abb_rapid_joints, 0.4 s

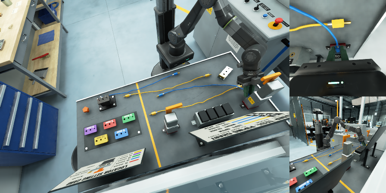R joints -13 38 69 -17 43 31, 745 49 41, 54 -8 -84, 15 99 0, 17. Torso joints 296. Base. Camera 875 -513 789, -47 4 -88, 40 90 -17
MoveAbsJ [-13.1,38.4,68.5,-17.3,43.4,31.4], vmax, fine, tool0;
g_MoveTo 17.0;
Set_torso [295.6];
Set_base [0.0,0.0,0.0];

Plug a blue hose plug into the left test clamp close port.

MoveAbsJ [-13.1,38.1,68.7,-16.6,43.7,31.0], vmax, fine, tool0;
g_MoveTo 28.0;
Set_base [-0.4,0.1,0.0];
